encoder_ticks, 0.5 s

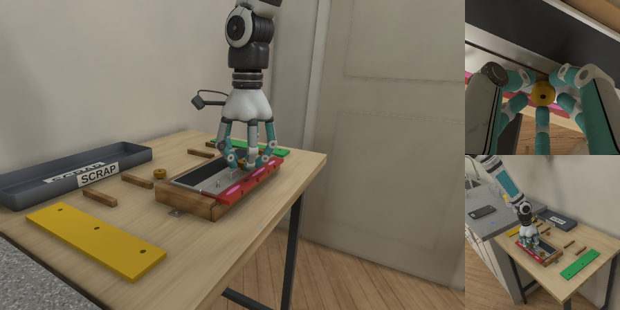R joints 31 48 110 0 22 108, 470 -245 63, 0 0 -100, -76 -65 0, 37, tips 0 -27 147, 25 -8 146, 15 21 147, -16 22 146, -25 -8 146. Torso joints 882. Base. Camera 396 293 258, 17 -93 -32, -98 -19 3
2400,2596,3296,2049,2302,3277,37,0,-27,147,25,-8,146,15,21,147,-16,22,146,-25,-8,146,882,0,0,2048

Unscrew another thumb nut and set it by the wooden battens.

2400,2596,3299,2048,2295,3931,26,0,-22,147,21,-7,146,12,16,146,-13,18,146,-21,-7,146,882,0,0,2048
